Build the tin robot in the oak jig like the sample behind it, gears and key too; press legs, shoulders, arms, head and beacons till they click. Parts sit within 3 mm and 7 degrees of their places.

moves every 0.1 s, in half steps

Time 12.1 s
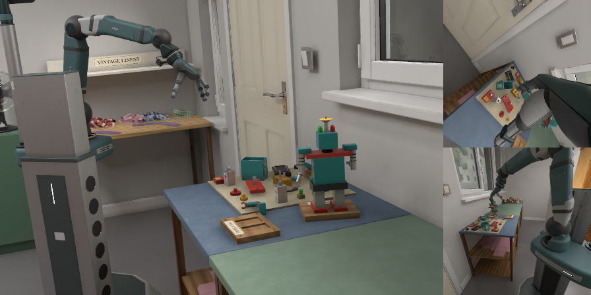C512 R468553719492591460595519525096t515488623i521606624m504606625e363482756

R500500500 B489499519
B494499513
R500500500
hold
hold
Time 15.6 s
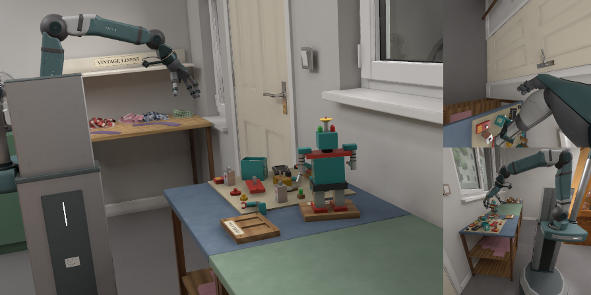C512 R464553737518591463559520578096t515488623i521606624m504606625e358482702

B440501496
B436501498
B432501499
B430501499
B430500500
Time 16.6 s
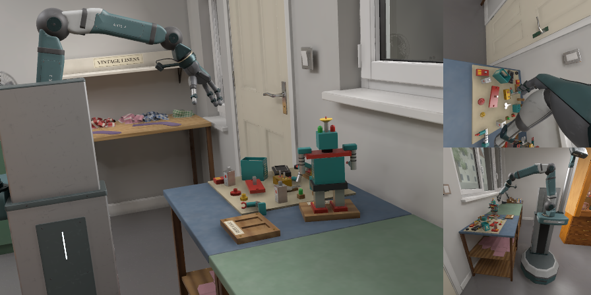C512 R486553666517591463560520577096t515488623i521606624m504606625e379482633

B448500502
B455500500
B461500500
B468500500
B477500500
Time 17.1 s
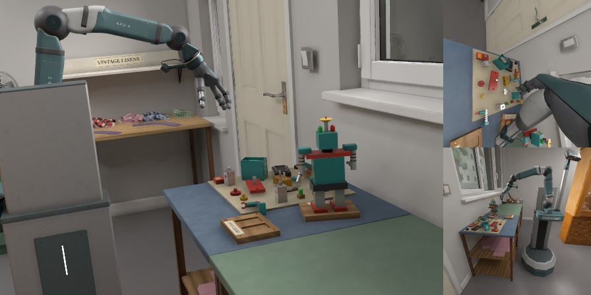C512 R492553644517591464560519577096t515488623i521606624m504606625e386482611

B486500500
B494500500
hold
hold
E499500
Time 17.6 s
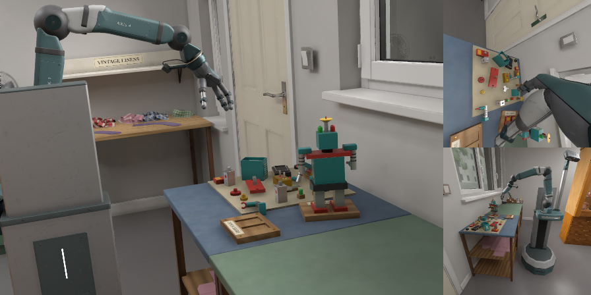C512 R493553640517591463560520577096t515488623i521606624m504606625e387482607

E489499
E468497
E440494
E411490
E384487
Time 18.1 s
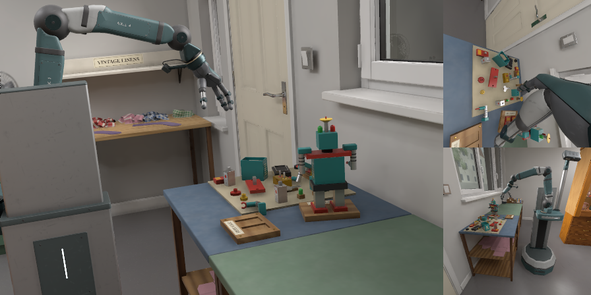C512 R493553640517591463560520577096t515488623i521606624m504606625e387482607

E362485
E345484
E335483
E332482
E337483
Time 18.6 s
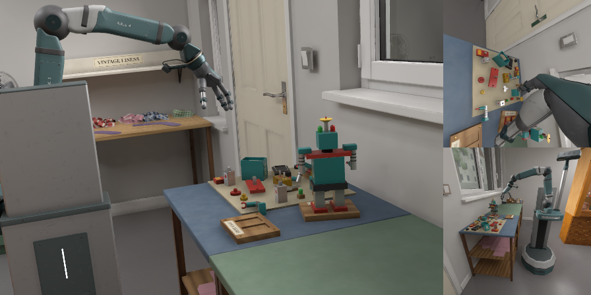C512 R493553640517591463560520577096t515488623i521606624m504606625e387482607

E348484
E366486
E390488
E419491
E451495
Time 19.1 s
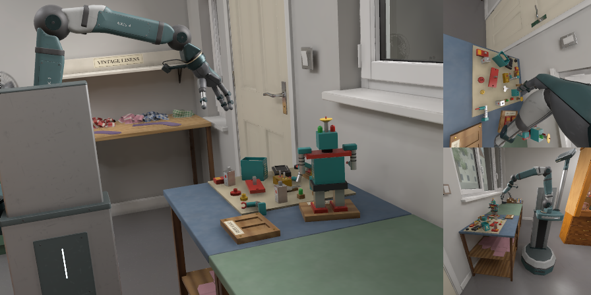C512 R493553640517591463560520577096t515488623i521606624m504606625e387482607

hold
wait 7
Ri501500500m501500500
Ri502500500
Rm502500500
hold
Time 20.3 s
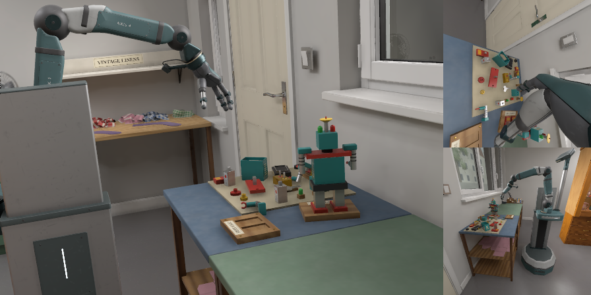C512 R493553640517591463560520577096t515488623i523606624m506606625e387482607

Ri501500500
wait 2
R501522523507506500500t500503501i500496501m500496500
R501544547513514502500t500510501i500492501m500490500
R502558564518518502500m500495500
R502566572521520505500t500506500i500495500m500495500
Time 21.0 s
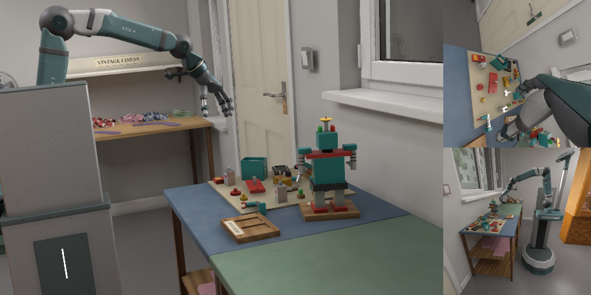C512 R493561649513595470566514573087t515496625i524598626m506599625e391483609

R501568576522520503500t500504501m500497500
R500570578522520503500t500516501i500491501m500489500
R500570578524520504500t500499500i500499500m500498500
R500570578523522506500t500496499i500501500
R500570578524522507500
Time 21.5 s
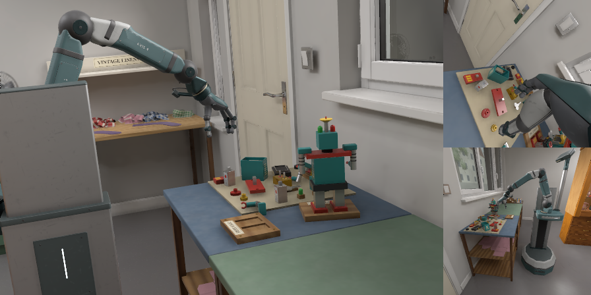C512 R494580670504599489579504561078t515501625i524594626m506594625e402487617

R500570578524520507500
R500570578524520507500
R501570576524522507500
R499570575523522509500
R499570575523520509500
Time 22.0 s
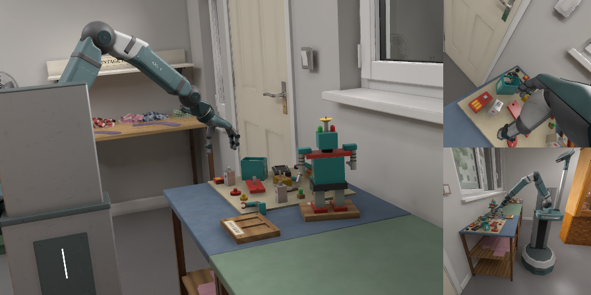C512 R494599691496599511590499544083t515498624i524595626m506596625e413495629

R501568573523520509500
R500566568522520510500
R499552555519516508500
R500536539514510505500
R499518519506506502500
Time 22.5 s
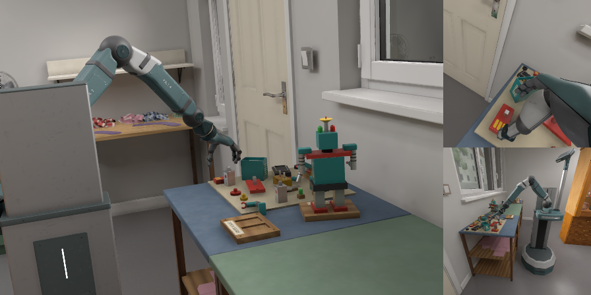C512 R494615707491595529596500529083t515498624i524595626m506596625e421506640

hold
R500498500
hold
R500500500500500500500
R500500500
R500512500
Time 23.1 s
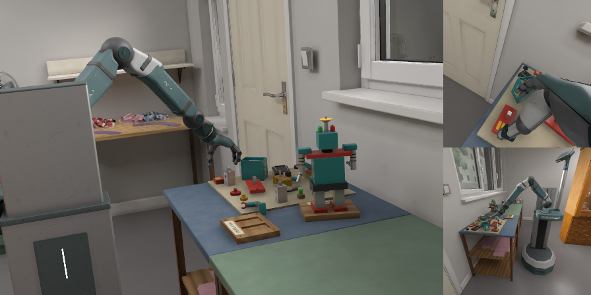C512 R494615708491595530596500528083t515498624i524595626m506595625e422506641

R499534497
R499552497
R499554497
R500546500501500498500
R500534500
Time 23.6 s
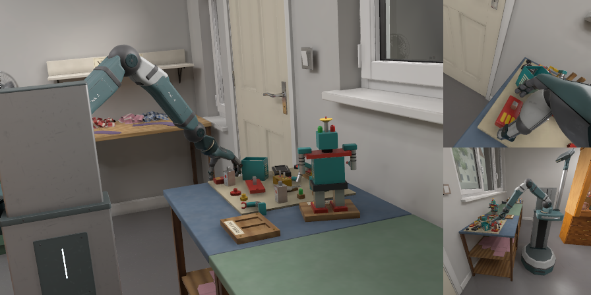C512 R494628708492595530596500528083t515498624i524595626m506596625e426512644

R498522499
hold
R500502500
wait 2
Rt500505500i500496500m500495500
hold
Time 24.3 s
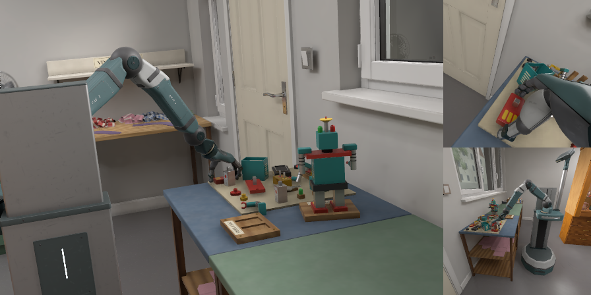C512 R494630708492595530596500528081t515499624i524594626m506595625e427514645

Rt500505500i500496500m500495500
Rt500505500i500496500m500495500
Rt500505500i500496500m500495500
Rt500505500i500496500m500495500
Rt500501500i500501500m501500500
Rt500507500i500499500m500497500
Rt500513500i500496500m500495499
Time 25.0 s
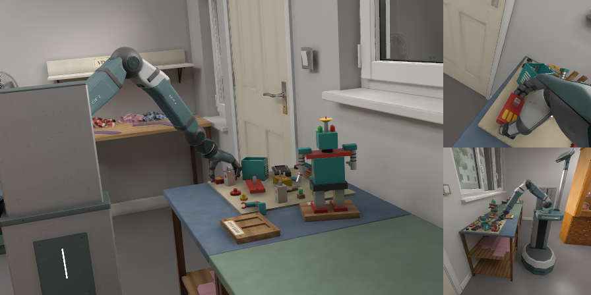C512 R494630708492595530596499528069t515505624i524589626m506589625e427514645

Rt500518500i500492500m500491499
R500488500t501516500
R500466500t501517499i499492500m500490499
R498442496
R496422495
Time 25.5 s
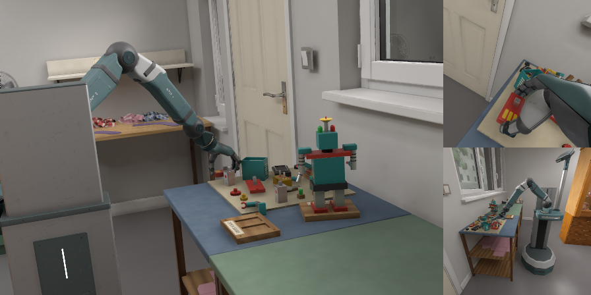C512 R494621707492595530596499528067t515506624i523588625m506588625e424510643

R485426480498500499500i500492500
R465450452497498498500
R452478433497500498500
R446504426497500498500
R446520426497500498500
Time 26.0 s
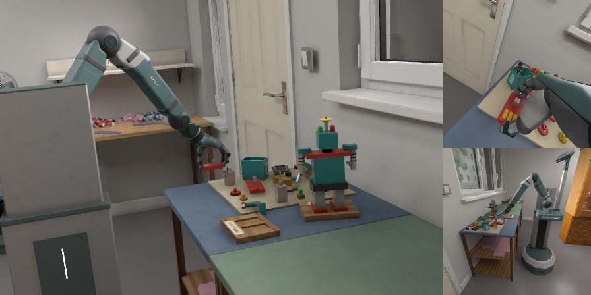C512 R483613692494596528596497528067t515506624i524588625m507588625e415497633

R450522429497500498500
R455518438497500498500
R467514453497500498500
R482510470
R492506487
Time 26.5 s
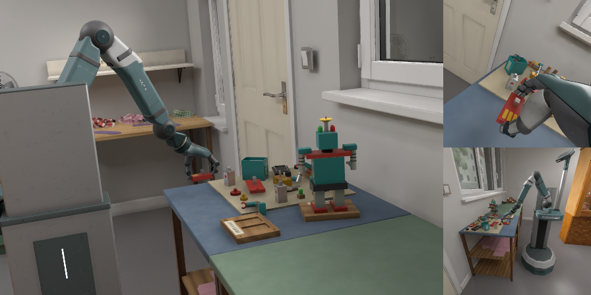C512 R474617679497596526596496528067t515506624i524588625m507588625e411493628

hold
hold
hold
B497500499
B490500499
R500498500 B480500499
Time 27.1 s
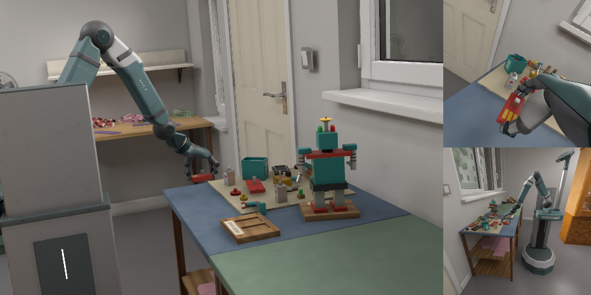C512 R474617678496597526596496528067t515506624i524588625m507588625e412493626

B470500500
B461500499
B452500499
B445500499
B440500499
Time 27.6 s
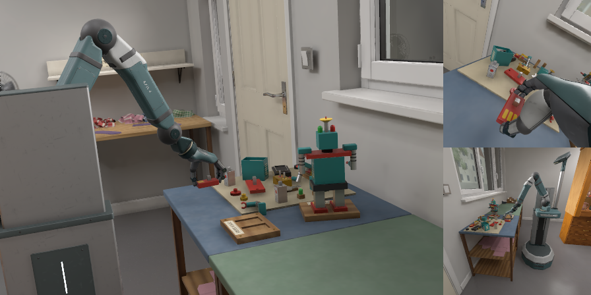C512 R481617656496596526596496528067t515506624i524588625m507588625e418493604

B436500499
B434500499
B433500499
B434500499
B436500499
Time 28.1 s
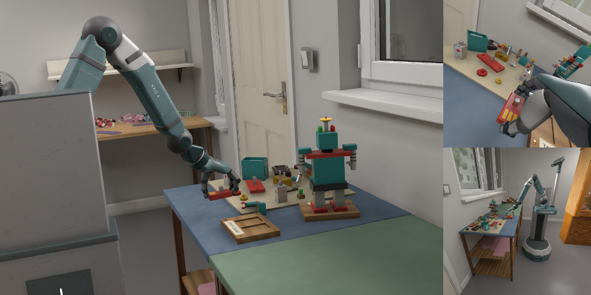C512 R491617621496596526596496527067t515506624i524588625m507588625e428493570

B441500499
B447500499
B454500499
B463500499
B472500499
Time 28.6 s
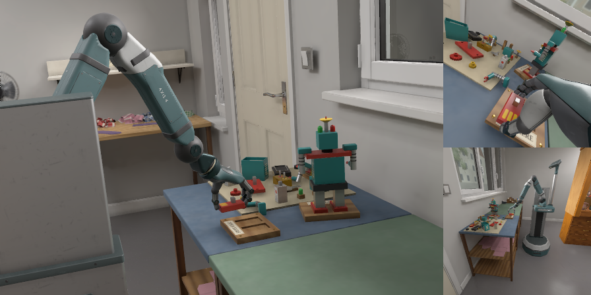C512 R499617594496596526596496527067t515506624i524588625m507588625e436493543

B482500500
hold
hold
hold
Rt502517499m499490499
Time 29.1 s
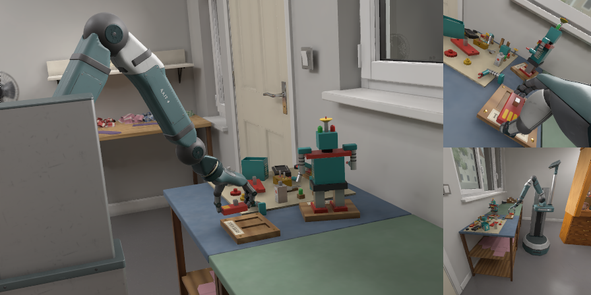C512 R500617590497596526596496527067t515506624i524588625m507588625e437493539

hold
hold
R522512517
R545524533
R547526534498498499500
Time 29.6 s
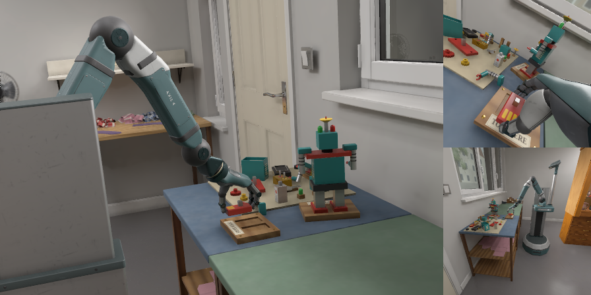C512 R505620593496596526596496527067t517506625i524588625m506588625e441497542

R538518526
R520508513
hold
hold
R499500497
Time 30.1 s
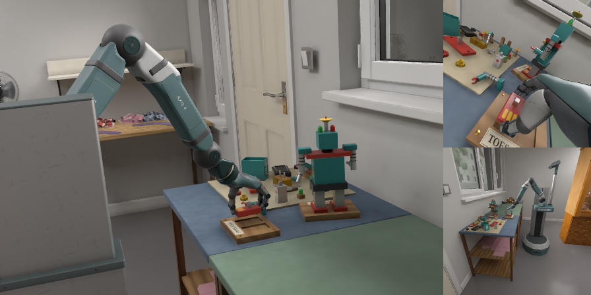C512 R510622597497597526596496528067t517506625i524588625m506588625e445500544

Rt499517499m500491499
hold
R500506500
R502520497498498499500
R503524495497498498500
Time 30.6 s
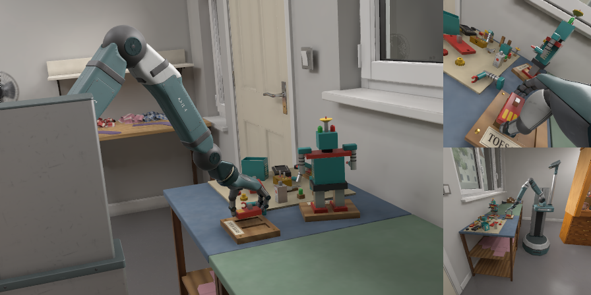C512 R510624596497597525596496529067t516506624i524588625m506588625e446501545

R504516498498498499500
R500510500
R500508500
R499504502
R496502502
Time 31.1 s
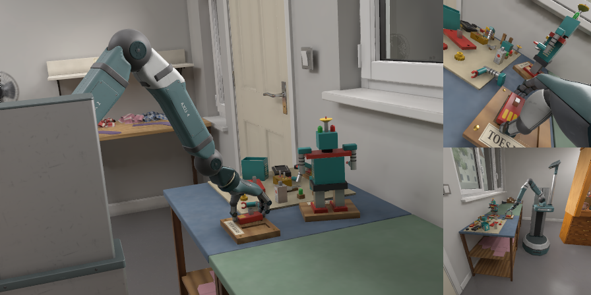C512 R511627596497597524595495529067t515506624i524588625m506588625e448503546

R493502503
R493502503
hold
R497502501
hold
R498504499
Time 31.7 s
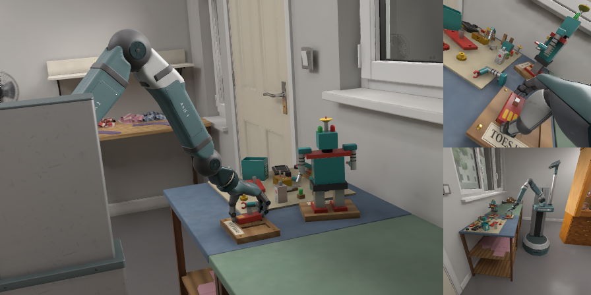C512 R510628597497597525595495530067t515507624i524588625m506588625e448503546

hold
hold
R500502500
hold
hold
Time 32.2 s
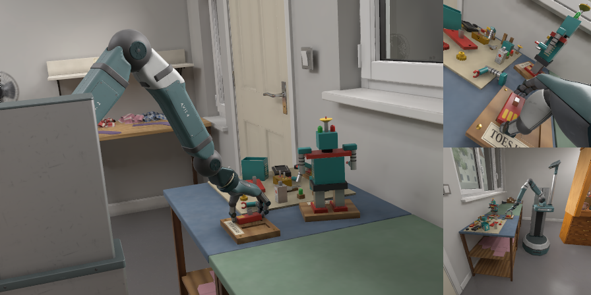C512 R510628597497597524595496530067t515506624i524588625m506588625e448503546

Rt500508500i500496500m500495500
Rt499500500i500499500m500499500
Rt500498500i500502500m500502500
Rt500496500i500504500m500504500
Rt500494500i500506500m500506500
hold
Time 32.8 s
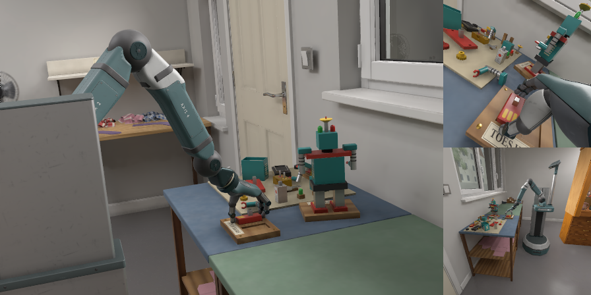C512 R510628597497597524595496530075t516502624i524593625m506593625e448504546

Rt500497500i500501500m500502500
hold
R500490500m500499500
R500470500t500501500
R498460499
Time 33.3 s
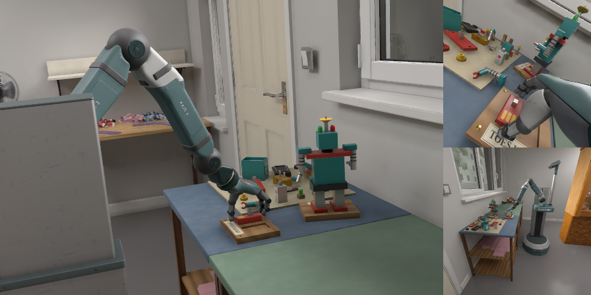C512 R510625597497597524595495530080t515499624i524594625m506594625e446502545

R498462499
R500472500
hold
hold
hold
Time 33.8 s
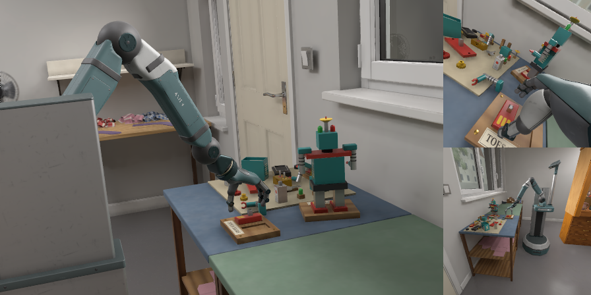C512 R510619596497597524595495530079t515500624i524594625m506594625e443498543

hold
Rt500495500i500504500m500504500
hold
hold
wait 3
R502520501499502504500
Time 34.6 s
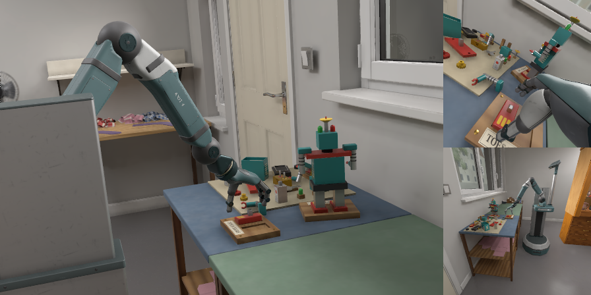C512 R510619596497597524595495530088t515495624i524598625m506598625e443499543

R503540502497502508500
R503540502
R500530500
R498516499
hold
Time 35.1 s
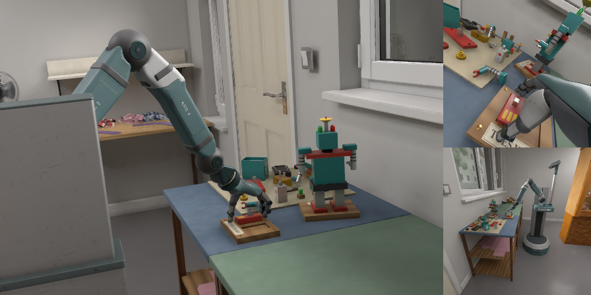C512 R510628597494597523596499529088t515495624i524598625m506598625e448503546

hold
hold
Rt500505500i500495500m500495500
hold
Rt500505500i500495500m500495500
Rt500504500i500495500m500495500
